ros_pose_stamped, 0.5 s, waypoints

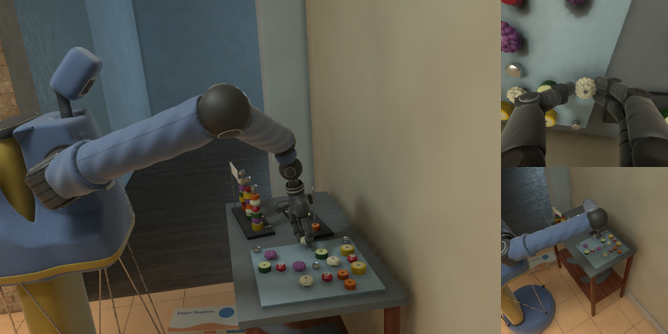R 790 -109 49, 14 1 -99, -16 99 -1, 30, tips 0 -27 176, 15 25 178, -15 26 178. Base. Camera 556 -1370 736, 5 95 -31, 99 -8 -9
pose: {position: {x: 0.7902, y: -0.1085, z: 0.0493}, orientation: {x: -0.079, y: 0.994, z: 0.001, w: 0.070}}
gripper: {position: 0.0301}
thumb: {thumb_x: 0.0000, thumb_y: -0.0268, thumb_z: 0.1762}
index: {index_x: 0.0152, index_y: 0.0253, index_z: 0.1780}
middle: {middle_x: -0.0152, middle_y: 0.0261, middle_z: 0.1776}
base: {forward: 0.0000, left: 0.0000, turn_left: 0.000}

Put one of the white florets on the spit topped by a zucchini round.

pose: {position: {x: 0.7916, y: 0.0185, z: 0.1960}, orientation: {x: -0.079, y: 0.994, z: 0.000, w: 0.071}}
gripper: {position: 0.0152}
thumb: {thumb_x: 0.0000, thumb_y: -0.0192, thumb_z: 0.1739}
index: {index_x: 0.0152, index_y: 0.0175, index_z: 0.1761}
middle: {middle_x: -0.0152, middle_y: 0.0194, middle_z: 0.1758}
